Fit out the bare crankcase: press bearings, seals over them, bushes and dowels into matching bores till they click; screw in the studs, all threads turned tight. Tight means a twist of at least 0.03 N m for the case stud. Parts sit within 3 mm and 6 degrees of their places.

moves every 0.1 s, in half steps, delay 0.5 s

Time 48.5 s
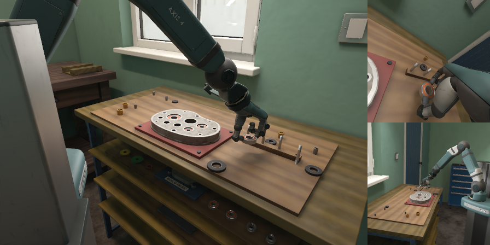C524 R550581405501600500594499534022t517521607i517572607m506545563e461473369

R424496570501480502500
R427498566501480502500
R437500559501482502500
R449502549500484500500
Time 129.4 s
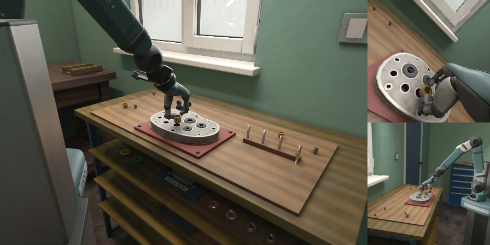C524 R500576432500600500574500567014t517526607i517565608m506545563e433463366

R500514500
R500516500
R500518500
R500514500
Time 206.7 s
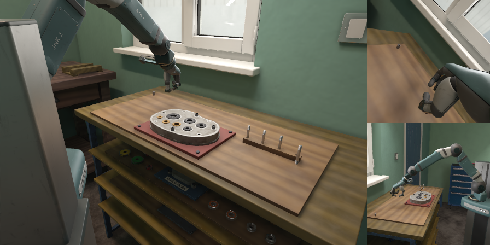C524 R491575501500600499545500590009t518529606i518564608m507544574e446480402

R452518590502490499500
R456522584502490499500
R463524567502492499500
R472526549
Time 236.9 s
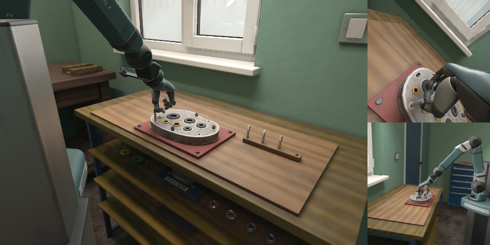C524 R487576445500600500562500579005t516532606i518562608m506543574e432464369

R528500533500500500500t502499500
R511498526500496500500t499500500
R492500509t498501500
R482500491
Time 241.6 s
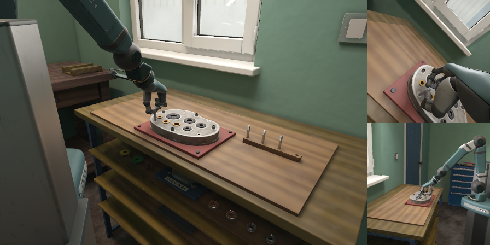C524 R481576440500600500561500579002t515534606i524557608m506545566e428463364

hold
Rt507508496
Rt507508495m500500501
Rt507509495i496492495
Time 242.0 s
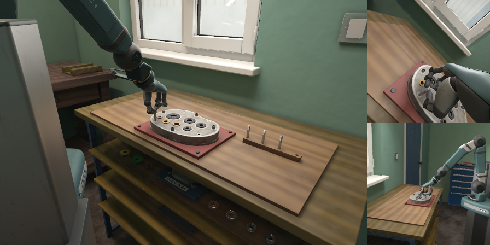C524 R481576440500600500561500579000t512536605i526553607m506545568e428463364

hold
Rt507510494
Ri501491494
hold
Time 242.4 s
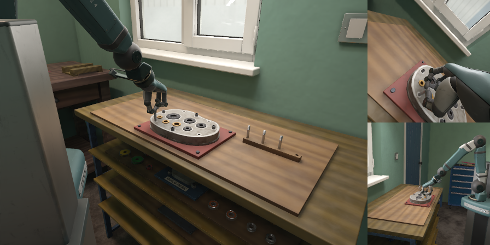C524 R481576440500600501561500579000t514537607i525551608m506545569e428463364

Rt505500499i500501499
Rt506498499i500504499
Ri500505499
Rt501498499i501504500
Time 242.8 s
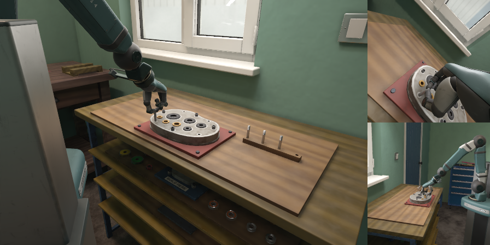C524 R481576440500600501561499579000t516536607i519553609m507545570e428463364

Rt495499500i504502500
Rt491500500i508499500
Rt490502500i507498500
Rt495503500i504496500
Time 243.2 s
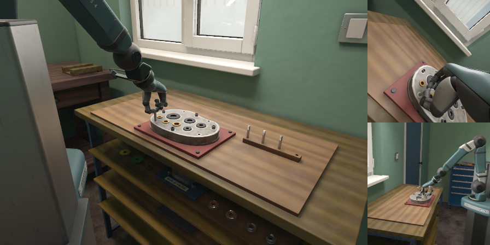C524 R481576440500600501561500579001t521534606i519555608m507545570e428463364

Rt500506499i498493498
Rt505510497i494489496
Rt506510496i494489495
Rt507508497i496492496
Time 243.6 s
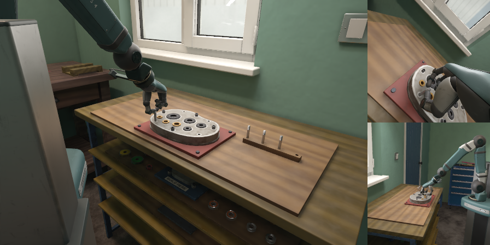C524 R481576440500600500561500579003t516533605i525558608m506545570e428463364

Ri498492496
Rt508508496i498492495
Rt507509495i497492494
hold
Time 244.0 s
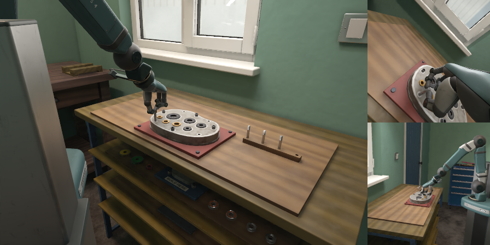C524 R481576440500600500561500579000t513537606i524553608m506545570e428463364

Rt506509494
Rt507510495
hold
Rt507510495i497492495
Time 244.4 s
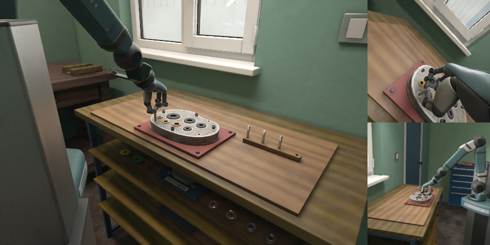C524 R481576440500600501561500579000t515536607i525551608m506545570e428463363

Rt505505497i496496497
Rt506500498i495502499
Rt507497499i496505499
hold
Rt500498500i501503500
Rt497499500i503501500
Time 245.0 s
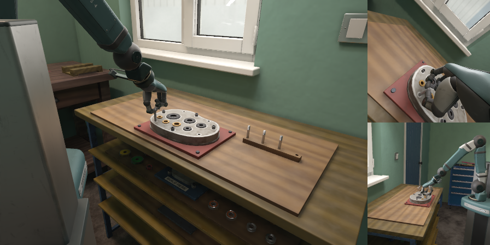C524 R481576440500600501561500579000t516536606i523552608m506545570e428463364

Rt495500500i504500500
Rt501500500i499500500
Rt500500501i498502500m500499502
Rt499500501i497503500m500499504
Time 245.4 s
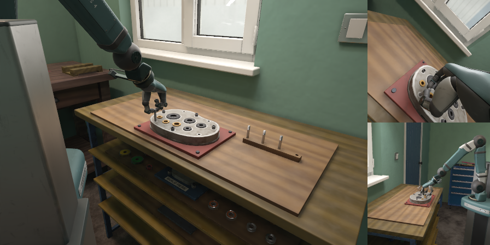C524 R481576440500600501561500579002t522534605i519557607m507545570e428463364

Ri498503500
Rt498498500i498504500
Ri499503500
Rt500498500
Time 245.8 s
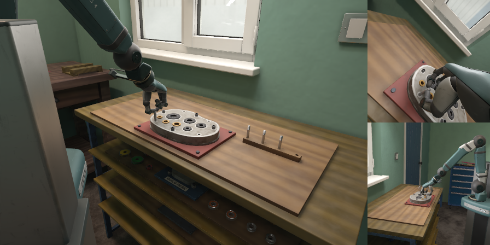C524 R481576440500600500561500579003t518533605i522558607m506545570e428463364

hold
R500498500498498501500
R500494500
R500486500
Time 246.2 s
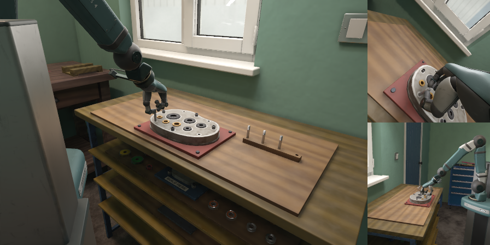C524 R481576440500600500561500579004t518533606i518561607m507544574e428463364

R500478500
R509476497500502500500
R527480493500506500500
R553484489500512500500
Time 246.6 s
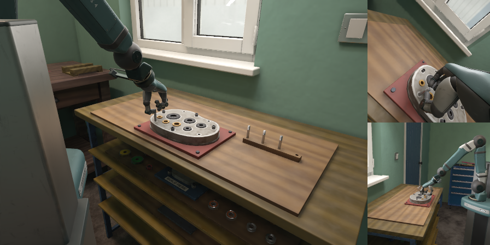C524 R481576440500600499561501580007t518531606i518563607m507544574e428463364

R578488482500518500500
R595492476500522500500
R602496472500524500500
R604500471499522498500
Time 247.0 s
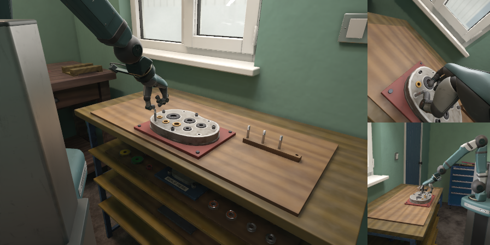C524 R483571439500600499562500579007t518531606i518563607m507544574e426462361

R604502471499520498500
R604502471499520498500
R606504471501518497500
R606506471499518498500
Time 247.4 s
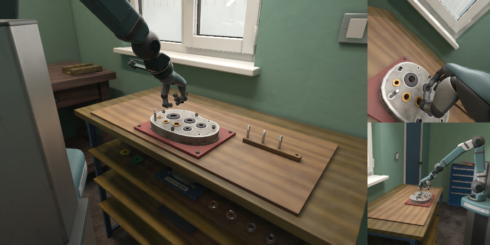C524 R500569436499600499572501569007t518531606i518563607m507544574e430463364

R604508470499516498500
R602510470499516498500
R598512471499514498500
R585516476499512498500
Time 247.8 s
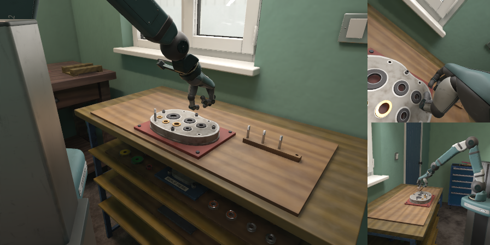C524 R522569431499600500582501558007t518531606i518563607m507544574e440465369

R570518481501508497500
R548518486501506497500
R527516491
R511510494
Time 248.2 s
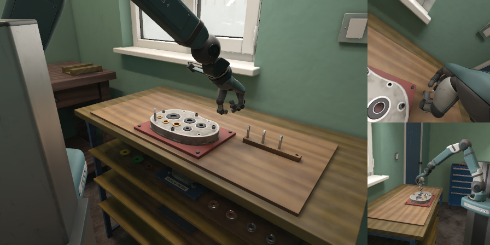C524 R543571425499600500588501547007t518531606i518563607m507544574e453470373

R503504497500500500500
hold
hold
R499508503
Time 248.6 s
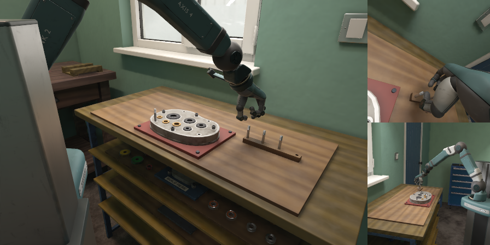C524 R557575422500600500591500542007t518531606i518563607m507544574e463475375

R497516503
R497522503
R497522503
R498520501
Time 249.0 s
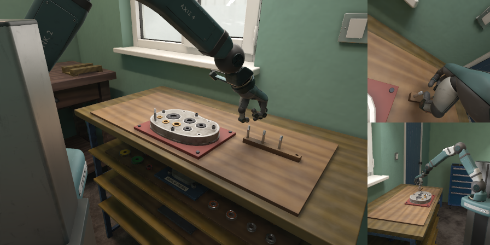C524 R557576422500600500591500542007t518531606i518563607m507544574e465476375

R500516500
R500512500
R500508500
R500504500
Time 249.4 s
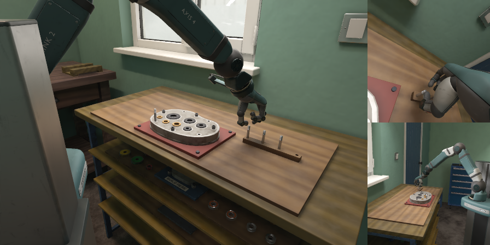C524 R557579422500600500591500542007t518531606i518563607m507544574e466477376

hold
hold
Rt500505500i501495500
hold
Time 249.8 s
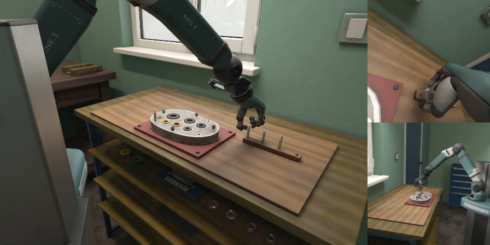C524 R557583422500600500591500542007t518531606i518563607m507544574e467478377

hold
Ri500495500
Ri500495500
Rt500501500
Rt500498500i500500499
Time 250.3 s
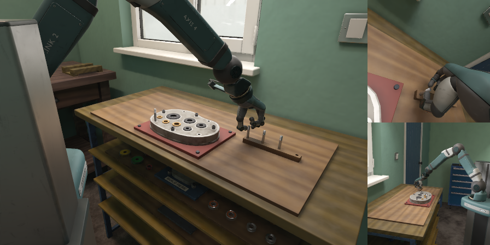C524 R557583422500600500591500542004t518533606i518561608m507544574e467479377

Rt500501498i500499498m500500499
Ri500498498m500500497
Rt501503499i501497499
Rm500500497
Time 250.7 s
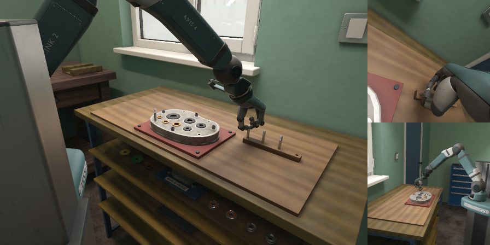C524 R557583422500600500591500542000t518536606i519556608m507544574e467479377

Rm500500497
Rt500503499i500497499m500500497
R500496500m500500497
R500490500m500500497
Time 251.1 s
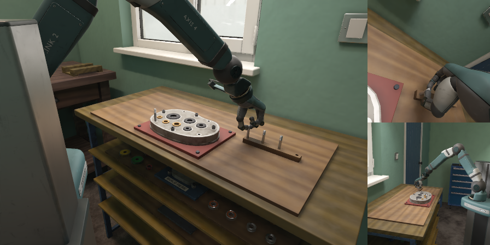C524 R557583422500600500591500542000t517535605i519555607m507544572e467479377

R500484500m500500497
R500480500
R500476500
R498472501
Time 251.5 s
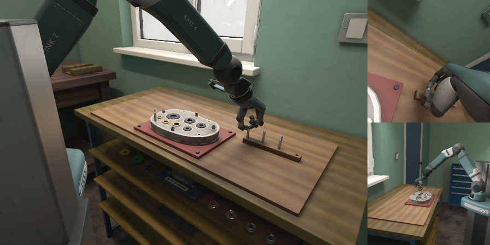C524 R557583422500600500591500542000t518536606i519555607m507544568e467479377

R488468508500498500500
R473468522500494500500
R454470539500490500500
R435472551500486500500
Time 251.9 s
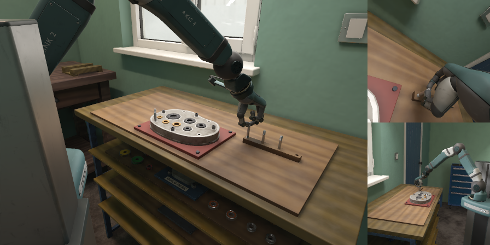C524 R557579422500600500591500542000t518536606i519555607m507544565e466478376

R425476559500482500500
R420480565500480500500
R419484567500480500500
R417488568501480502500
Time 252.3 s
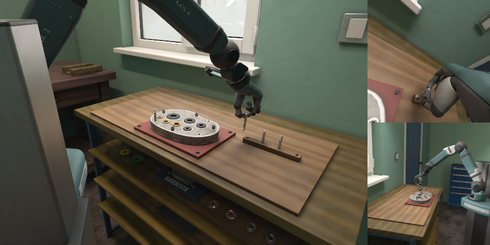C524 R553573425500600500589500545000t518536606i519555607m507544565e462475375

R417492568501480502500
R417494568501480502500
R418498565501480502500
R425502561500480500500
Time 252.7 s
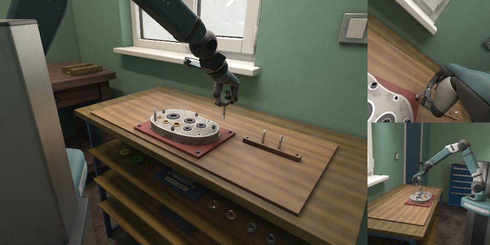C524 R537568438501600500583500556000t518536606i519555607m507544565e453471376

R437508553500484500500
R451512542501488502500
R468514525501492502500
R482512515
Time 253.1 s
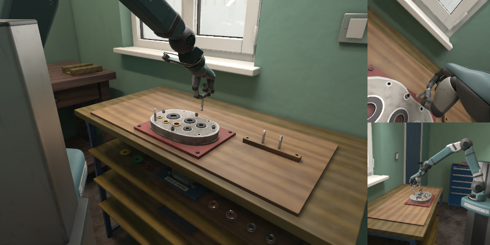C524 R519566451500600500573500568000t518536606i519555607m507544565e446468377

R492508507
hold
hold
hold
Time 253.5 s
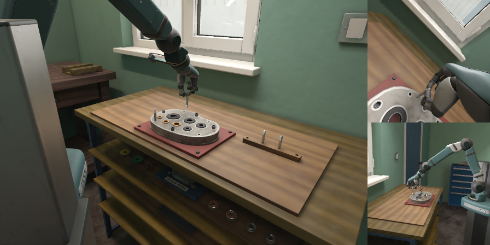C524 R508568461500600500565500576000t518536606i519555607m507544565e443468380

R500504506i501496498m500501499
R499508511500498500500
R501512508
R501512502
R500510500
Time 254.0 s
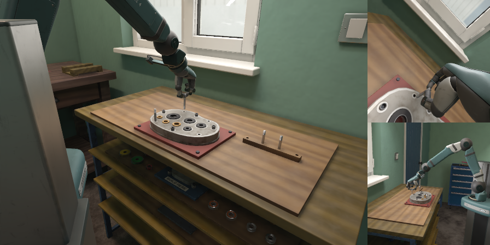C524 R506570462500600500564500577000t518536606i519555607m507544565e443469381

R499508498
R497506499
R497504497
R497502497
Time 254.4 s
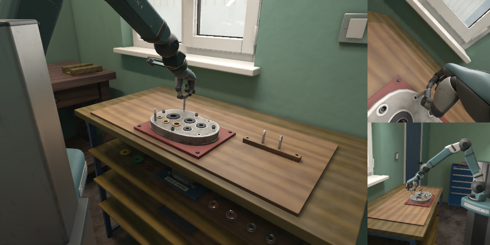C524 R506571464500600500564500577000t518536606i519554607m507545564e444469383

R497502497
R497504499
R497504499
R497504499
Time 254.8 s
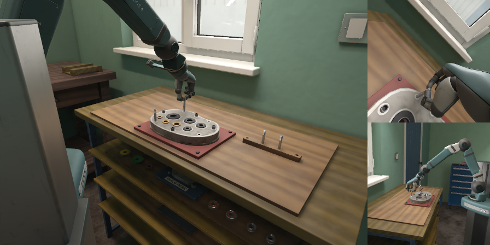C524 R506573463500600500564500577000t518536606i519554607m507545564e444470383

R500504500
R500504500
hold
hold
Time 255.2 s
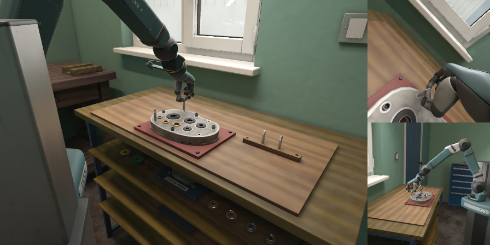C524 R505574463500600500564500577000t518535606i519554607m507545564e444470383

Rt500501500i500498499
Rt500499500i500499500
Rt500498500i500502500
Rt500495501i500504500
Ri500504500
Rt500499500
Ri499504500m500499504
Rm500500506
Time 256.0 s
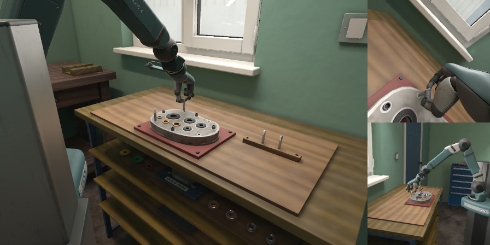C524 R505574463500600500564500577000t517535606i519555607m507545564e444470383

R503502497m500500506
R510506492500502500500m500500506
R521508495500504500500
R532508508502504499500
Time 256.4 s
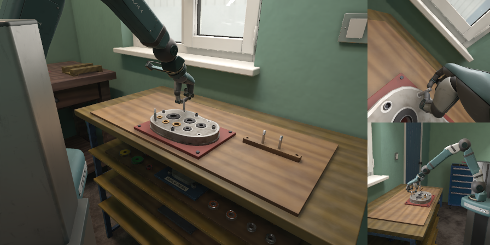C524 R505575463500600500564500577006t517531607i519558607m507545564e444470383

R535504522m499500502
R530502534500500500500
R516500530500498500500
R499500515
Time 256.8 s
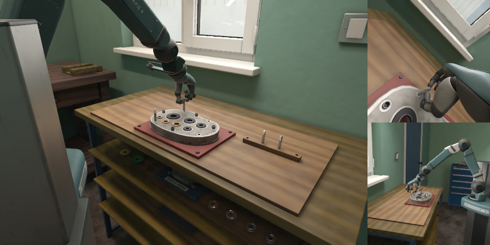C524 R506575462500600500564500577005t517532606i518562607m507544571e445470383

R484498495500498500500
R477498482
R475500477
R474500473t502499501
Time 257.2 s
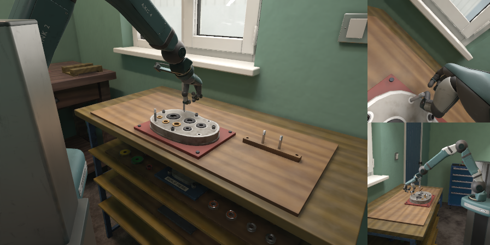C524 R513576466500600500566500575005t517532606i518562607m506544574e449473388

R489500479t503498501
R515500493500502500500t504497501
R532500515500504500500
R532500532500500500500t502499500
